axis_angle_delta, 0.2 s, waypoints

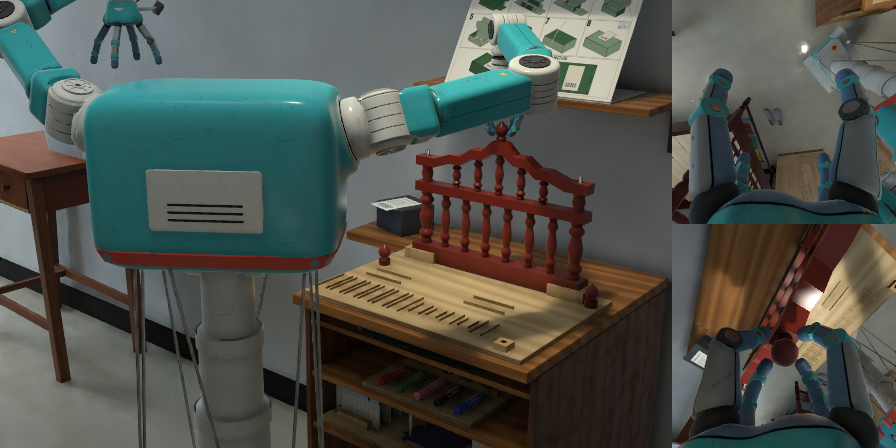R 477 -514 354, -1 0 -100, -64 77 1, 43, tips 0 -28 123, 28 0 123, 0 28 123, -28 0 123. L 439 312 505, 0 0 -100, 0 -100 0, 126, tips 0 73 123, 73 0 123, 0 -73 123, -73 0 123. Base. Camera -1501 -368 746, 95 11 -30, 11 -99 -1

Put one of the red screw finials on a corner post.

right position: 0.0 0.0 5.9; rotation: -0.44 -0.67 0.60 0.5; gripper: 4.3; thumb: 0.0 0.0 0.0; index: 0.0 0.0 0.0; middle: 0.0 0.0 0.0; ring: -0.1 0.0 0.0
left position: 0.0 0.0 0.0; rotation: 0.63 -0.77 0.00 0.2
base: 0.0 0.0 0.0
